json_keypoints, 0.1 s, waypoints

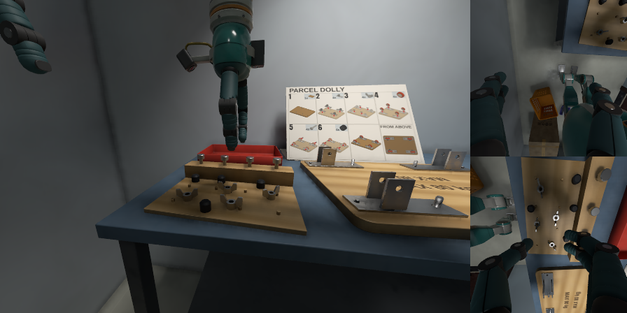R 447 46 122, 1 -2 -100, 100 2 1, 49, tips 0 -33 145, 12 33 146, -12 33 147. L 328 291 209, 0 0 -100, 0 -100 0, 126, tips 0 75 145, 12 -74 147, -12 -74 147. Base. Camera 191 11 155, 96 12 -25, 13 -99 0
{"right": {"points": [446.0, 48.6, 241.9, 412.9, 45.3, 121.6, 481.6, 46.6, 122.3], "thumb": [0.0, -33.4, 144.9], "index": [11.5, 32.5, 146.4], "middle": [-11.5, 32.5, 146.7]}, "left": {"points": [328.4, 291.3, 328.5, 328.4, 218.3, 208.5, 328.4, 364.4, 208.5], "thumb": [0.0, 75.1, 145.4], "index": [11.5, -74.0, 146.6], "middle": [-11.5, -74.0, 146.6]}, "base": [0.0, 0.0, 0.000]}

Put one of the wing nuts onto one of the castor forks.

{"right": {"points": [445.9, 49.3, 242.0, 412.2, 45.9, 121.8, 481.7, 47.1, 122.4], "thumb": [0.0, -33.1, 144.9], "index": [11.5, 32.6, 146.3], "middle": [-11.5, 32.6, 146.6]}, "left": {"points": [328.1, 292.0, 328.5, 328.0, 218.9, 208.5, 328.0, 365.0, 208.5]}, "base": [-0.4, 0.6, 0.000]}
